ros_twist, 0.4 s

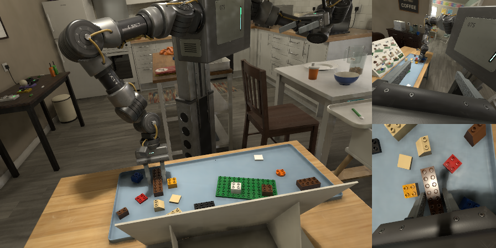R 184 -567 24, 23 -18 -96, -62 -79 0, 42. L 375 53 438, -51 -83 -22, -84 54 -6, 110. Camera 743 -934 568, -64 62 -46, 73 68 -10

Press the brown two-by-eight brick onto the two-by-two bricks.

right_twist: {linear: {x: 0.000, y: 0.000, z: 0.000}, angular: {x: 0.00, y: 0.00, z: 0.00}}
right_gripper: {position: 0.022}
left_twist: {linear: {x: 0.000, y: 0.000, z: 0.000}, angular: {x: 0.00, y: 0.00, z: 0.00}}
left_gripper: {position: 0.110}
